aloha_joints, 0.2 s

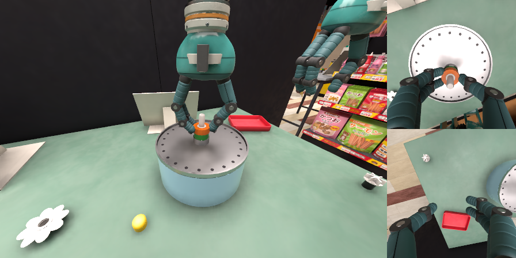R joints 72 87 -49 114 96 -92 -44, 419 -330 195, 0 0 -100, -1 100 0, 55, tips 0 -36 146, 12 35 147, -12 35 147. L joints 105 24 -81 90 -88 82 -23, 417 -77 129, 0 0 -100, -34 -94 0, 24, tips 0 21 145, 12 -21 146, -12 -21 146. Torso joints 460. Base. Head -11 30. Camera 196 -17 250, 85 -16 -50, -19 -98 0
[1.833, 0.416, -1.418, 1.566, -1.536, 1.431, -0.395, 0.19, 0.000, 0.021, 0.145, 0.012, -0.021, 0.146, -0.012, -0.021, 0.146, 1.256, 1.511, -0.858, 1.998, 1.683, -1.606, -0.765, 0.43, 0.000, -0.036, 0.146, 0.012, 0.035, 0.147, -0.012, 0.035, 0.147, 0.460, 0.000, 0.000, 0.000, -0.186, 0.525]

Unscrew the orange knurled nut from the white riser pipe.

[1.834, 0.416, -1.420, 1.560, -1.531, 1.428, 0.096, 0.07, 0.000, 0.004, 0.138, 0.012, -0.008, 0.142, -0.012, -0.008, 0.142, 1.256, 1.510, -0.858, 1.998, 1.683, -1.607, -0.765, 0.44, 0.000, -0.037, 0.146, 0.012, 0.036, 0.147, -0.012, 0.035, 0.147, 0.460, 0.000, 0.000, 0.000, -0.184, 0.524]
